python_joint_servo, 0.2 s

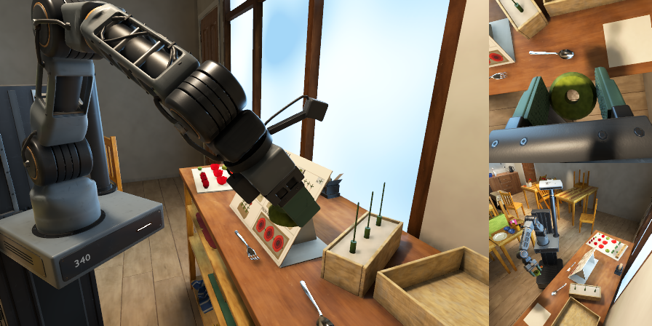R joints 8 28 87 45 51 97, 630 28 329, 40 50 -77, 78 -63 0, 57. Torso joints 577. Base. Camera 761 -333 500, -48 83 -28, 86 51 0
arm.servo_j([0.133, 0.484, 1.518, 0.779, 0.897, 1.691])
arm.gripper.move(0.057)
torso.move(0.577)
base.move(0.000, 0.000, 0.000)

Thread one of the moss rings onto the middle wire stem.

arm.servo_j([0.132, 0.487, 1.514, 0.779, 0.903, 1.686])
arm.gripper.move(0.047)
base.move(0.015, 0.001, 0.101)
